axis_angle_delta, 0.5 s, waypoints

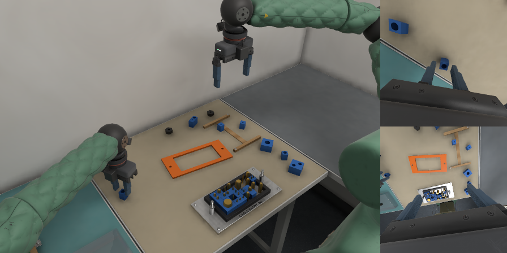R 632 -106 1143, 0 0 -100, 0 -100 0, 110. L 695 286 844, 0 0 -100, -91 -42 0, 37. Camera -22 534 1653, 64 -47 -61, -60 -80 -1

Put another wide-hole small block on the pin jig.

right position: 0.0 0.0 0.0; rotation: 0.76 -0.65 0.03 0.1
left position: 0.0 -0.1 -0.9; rotation: -0.88 -0.48 0.00 0.1
